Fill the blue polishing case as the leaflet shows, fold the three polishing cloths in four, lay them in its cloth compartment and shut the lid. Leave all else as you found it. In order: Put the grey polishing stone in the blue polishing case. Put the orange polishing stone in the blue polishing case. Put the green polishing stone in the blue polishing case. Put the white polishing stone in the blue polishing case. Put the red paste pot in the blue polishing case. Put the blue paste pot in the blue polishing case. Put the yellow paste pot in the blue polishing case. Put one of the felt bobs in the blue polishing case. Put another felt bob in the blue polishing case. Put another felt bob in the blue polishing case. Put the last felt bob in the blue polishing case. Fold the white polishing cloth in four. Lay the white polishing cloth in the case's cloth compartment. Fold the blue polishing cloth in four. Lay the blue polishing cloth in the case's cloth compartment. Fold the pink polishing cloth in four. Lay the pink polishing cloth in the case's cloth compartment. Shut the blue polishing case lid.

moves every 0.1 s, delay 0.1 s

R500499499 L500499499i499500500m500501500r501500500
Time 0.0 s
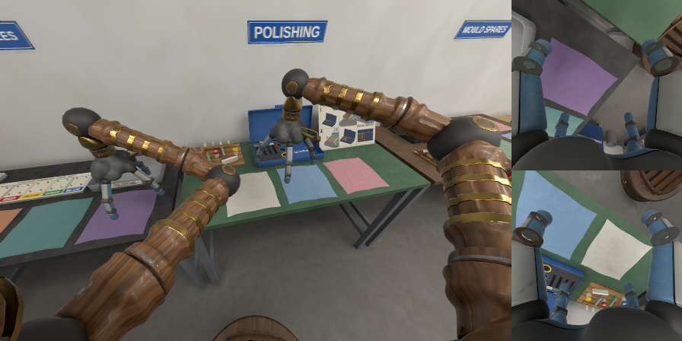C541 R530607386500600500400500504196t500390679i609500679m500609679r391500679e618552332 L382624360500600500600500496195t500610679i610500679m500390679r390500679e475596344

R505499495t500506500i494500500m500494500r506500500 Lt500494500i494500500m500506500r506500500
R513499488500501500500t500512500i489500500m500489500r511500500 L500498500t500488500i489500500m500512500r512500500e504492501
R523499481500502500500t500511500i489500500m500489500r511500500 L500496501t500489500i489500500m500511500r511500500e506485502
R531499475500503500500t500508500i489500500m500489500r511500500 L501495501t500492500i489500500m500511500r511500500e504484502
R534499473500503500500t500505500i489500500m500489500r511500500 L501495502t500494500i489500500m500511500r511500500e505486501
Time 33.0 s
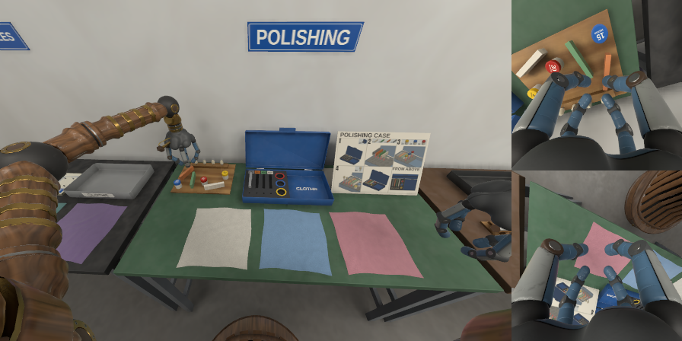C541 R636606304500600500407500538050t500465679i534500679m500534679r466500679e670565209 L409638423500600500407500463036t500528679i528500679m501472679r472500679e368565327

L487519502
L496517500501500501500
L500509499
hold
hold
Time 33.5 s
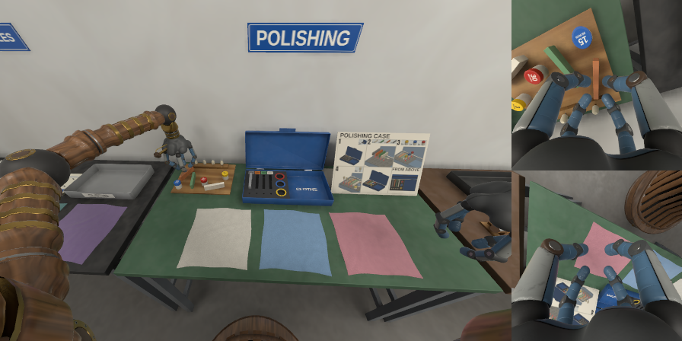C541 R636607304500600500407500538050t500465679i534500679m500534679r466500679e670565209 L405646423500600500407500464036t500528679i528500679m501472679r472500679e367569326

hold
hold
L500500499
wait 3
L500503499
L500507499
L500510499
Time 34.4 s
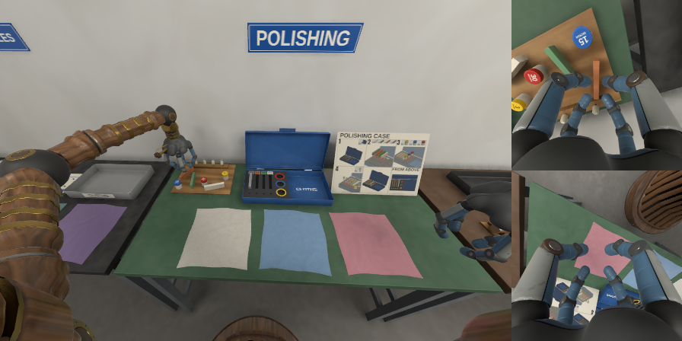C541 R636607304500600500407500538050t500465679i534500679m500534679r466500679e670565209 L406647423499600500407500464036t500528679i528500679m501472679r472500679e367570326

L499512499
L499513498500500499500
L499512498
L499510499
L500506499
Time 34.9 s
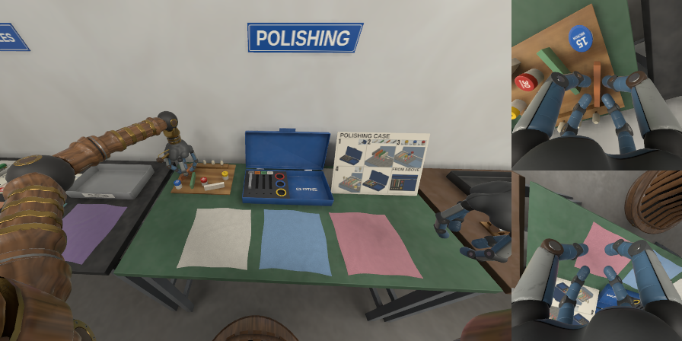C541 R636607304500600500407500538050t500465679i534500679m500534679r466500679e670565209 L406654423500600500407500464036t500528679i528500679m501472679r472500679e367575326

L500502499
hold
hold
Lt500495500i495500500m499504500r505500500
hold
Lt500495500i495500500m500504500r505500500
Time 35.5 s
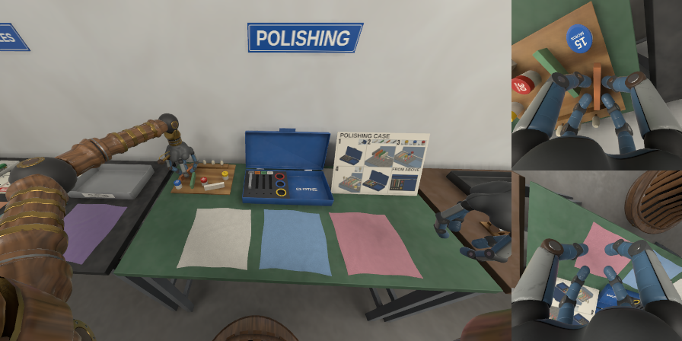C541 R636607304500600500407500538050t500465679i534500679m500534679r466500679e670565209 L406655423500600500407500464030t500524679i525500679m500475679r475500679e367575326

Lt500495500i495500500m500505500r505500500
Lt500495500i495500500r505500500
Lt500497500i495500500m500505500r505500500
Lt500499499i498501499m500501499r501499499
Lt500494497i492501496m500508496r507499496
Lt500489494i485501491m499514492r514499492
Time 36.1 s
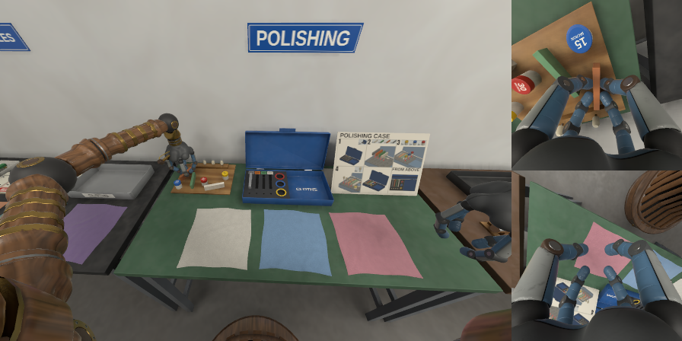C541 R636607304500600500407500538050t500465679i534500679m500534679r466500679e670565209 L406655423500600500407500464022t500521679i521499680m500479679r480501679e367575326

Lt500486492i480501488m499518489r519499489
Lt500488493i482503489m498516491r517498490
Li483506491r514496492
Li484507491m496514493r513494493
Li484508491
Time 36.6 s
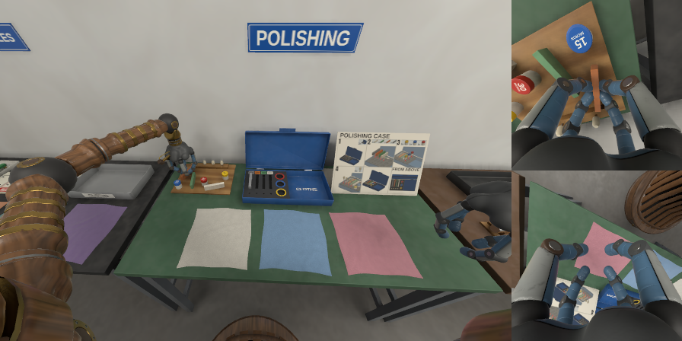C541 R636607304500600500407500538050t500465679i534500679m500534679r466500679e670565209 L406655423500600500407500464014t500517677i517496677m502483676r484503676e367575326

hold
L499494499i484509491m495514492r513493493e501494501
L499484499
L500472499i484510491r513492493
L503463498
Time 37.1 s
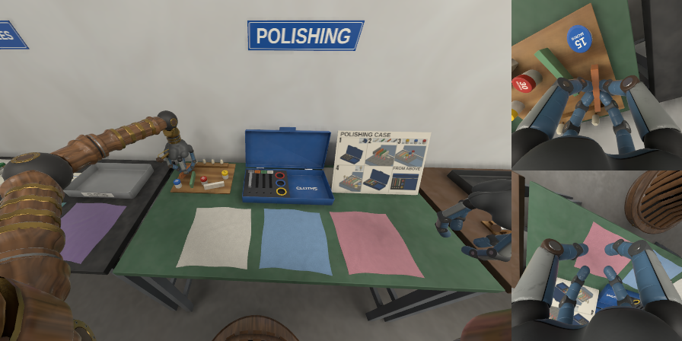C541 R636605304500600500407500538050t500465679i534500679m500534679r466500679e670564209 L406649423500600500407500464014t500517677i517496677m502483677r484503677e367569326

L512467496500499500500i484511490m494514492r513491492e504482503
L526479493500497500500
L536490490499496500500i484512490r513490492
L540497489499495500500
L540498489500495500500i484513490m493514492e512498510
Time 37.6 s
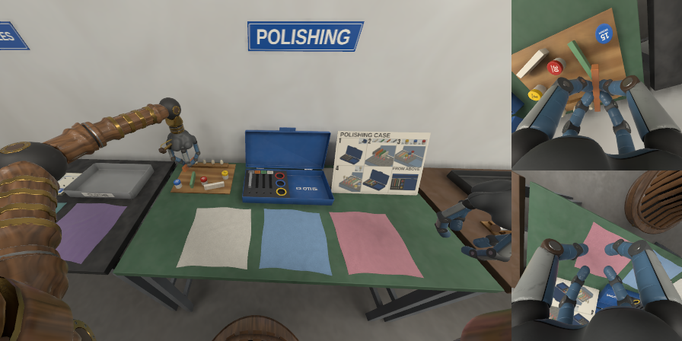C541 R636606304500600500407500538050t500465679i534500679m500534679r466500679e670565209 L421637419500600500409500459015t500517677i517497677m502483677r484503677e370565328

L540499489500495500500e513496510
L540498489500495499500t501489494r513489492e514499511
L540498489500495499500e515500511
L539499489500496499500e517501513
L540499489499496500500t501489494m492514492r512488492e519501513
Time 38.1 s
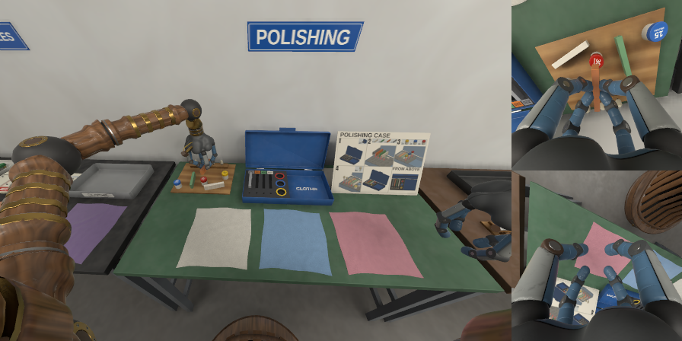C541 R636606304500600500407500538050t500465679i534500679m500534679r466500679e670565209 L443637414500600500413500450015t500517678i517497677m502483677r484503677e376563333

L540498489500495500500e520499513
L540499489500495499500e520502513
L539498489500495499500e521500513
L539499489500496499500
L540500490500497499500t501489494m491514493
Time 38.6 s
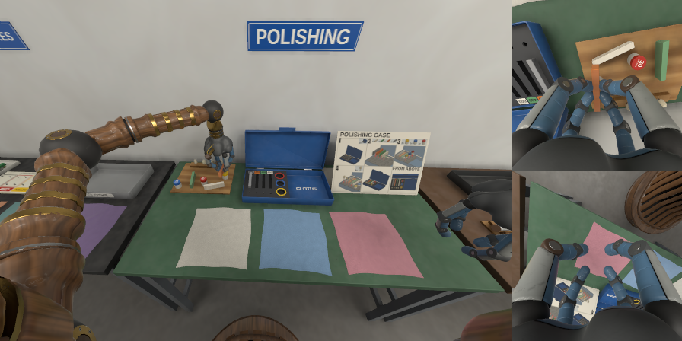C541 R636606304500600500407500538050t500465679i534500679m500534679r466500679e670565209 L464637409500600500418500443015t500517678i517497677m502483677r484503676e387563340

L540498492500497499500e527500514
L540499493e529499514
L540499493500498500500t501489494m490514492e530500513
L541499492500498500500e532503513
L541499492500498499500e532503512
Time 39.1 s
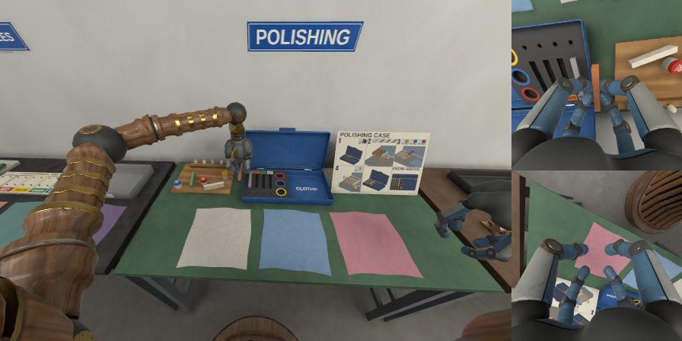C541 R636606304500600500407500538050t500465679i534500679m500534679r466500679e670564209 L487637405500600500421500439015t500517678i517497677m502483677r484503677e402563347

L535504493t501489494e527503509
L525513495500499500500t501489494
L515517497t501489494
L506517498t501489494m489514492
L500512499501500499500t501489494
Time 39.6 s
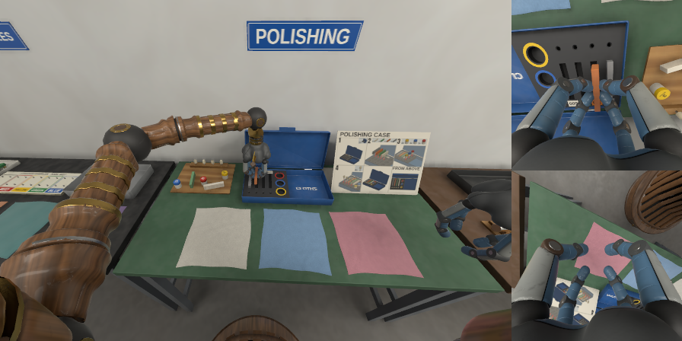C541 R636606304500600500407500538050t500465679i534500679m500534679r466500679e670564209 L502643403500600499422499437015t500517678i517497677m502483677r484503677e412567350

L499505498t501489494
Lt501489494i485513491
Lt501488493m489514491
Lt501488493
Lt501488494
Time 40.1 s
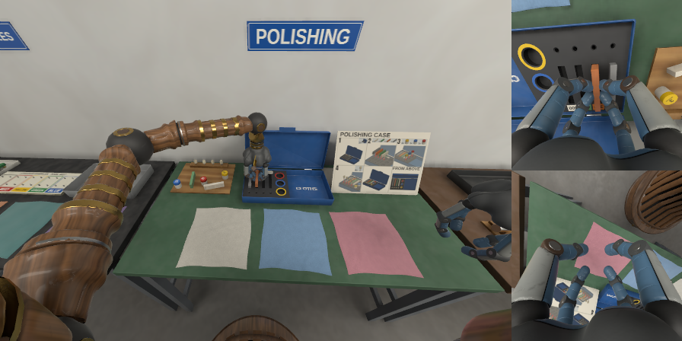C541 R636606304500600500407500538050t500465679i534500679m500534679r466500679e670564209 L502645402500600500422500437015t500517678i517497677m501483677r484503677e411568350

L498499500t502488494
Lt502488494
L498498499t502488493
Lt502488493
Lt502488493
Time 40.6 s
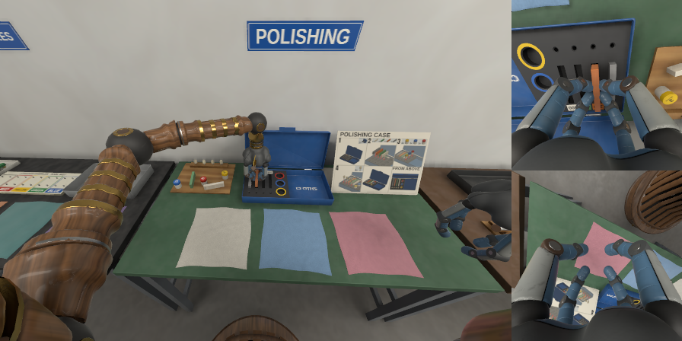C541 R636606304500600500407500538050t500465679i534500679m500534679r466500679e670564209 L502645403500600500422500437015t500517678i517497677m501483677r484503677e411568350

Lt502488493
L499500499500499500500t502488493
L499501499501499501500t502488493
L500503500501499501500t502488493r513488493
Lt502488493
Lt502488493
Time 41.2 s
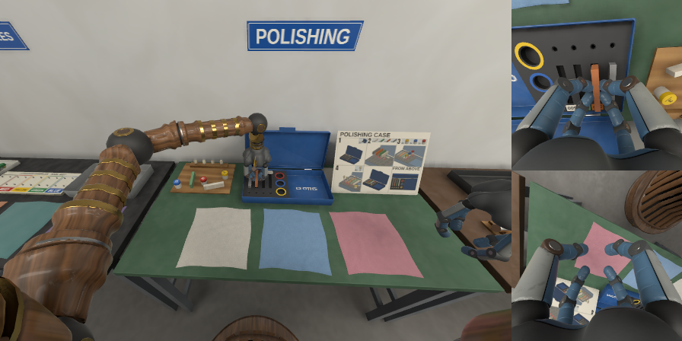C541 R636606304500600500407500538050t500465679i534500679m500534679r466500679e670564209 L502646403499600500423500436015t500517678i517497677m501483677r484503677e412568350

Lt502488493
Lt502488493
Lt502488493
L499501499t502488493
L499503499t502488493
L499503499t502488493
L499503499t502488493
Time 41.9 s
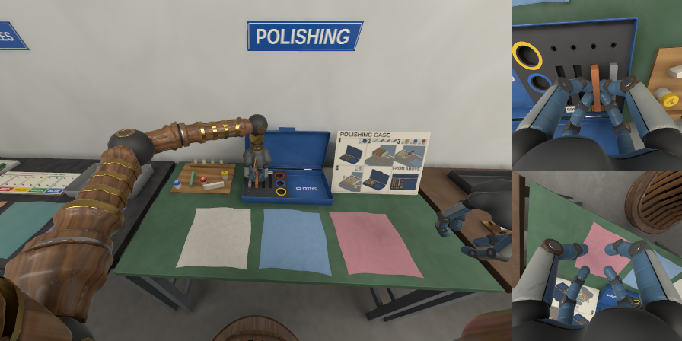C541 R636606304500600500407500538050t500465679i534500679m500534679r466500679e670564209 L502648403499600500423500436015t500517678i517497677m501483677r484503677e412569350

L499503498t502488493
L499503498t502488493
Lt502488493
Lt502488493
Lt502488493
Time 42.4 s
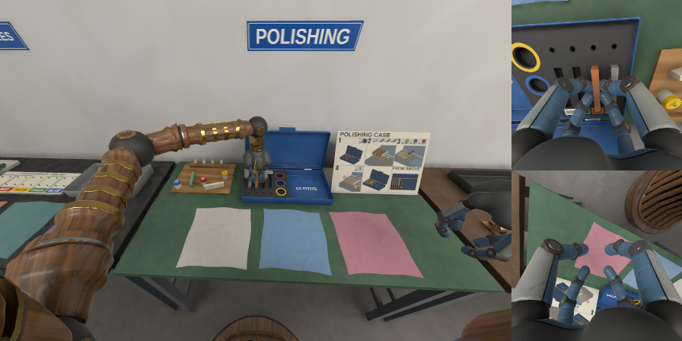C541 R636606304500600500407500538050t500465679i534500679m500534679r466500679e670564209 L502649403499600500423500436015t500517678i517497677m501483677r484503677e412570350

Lt502488493r513488492
L499499499t502491494i488505493m496511494r510496494
Lt501497498i496504498m497504498r504497498
Lt500501500i501500500m500499500r499500500
Lt500501500i501501500m499499500r498499500
Lt500502500i502501500m499498500r498499500
Lt500502500i502501500m499498500r497499500
Lt500502500m499498500
